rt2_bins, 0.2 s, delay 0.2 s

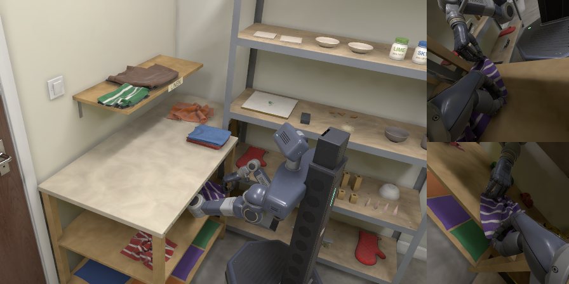R 439 -131 506, 9 6 -99, 85 51 11, 0, tips 15 40 122, 21 55 125, 4 55 124, -13 51 122, -28 53 109. L 543 41 485, -3 -4 -100, 58 81 -5, 0, tips 15 -39 123, 21 -53 125, 4 -54 124, -13 -51 122, -28 -53 109. Base. Camera -435 1344 1837, 48 -71 -50, -80 -59 7

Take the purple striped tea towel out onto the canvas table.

0 127 130 130 127 126 136 255 128 128 128 128 128 128 128 128 128 128 128 128 128 128 128 120 131 133 127 128 143 255 128 128 128 128 128 128 128 128 128 128 129 128 128 128 128 128 128 128
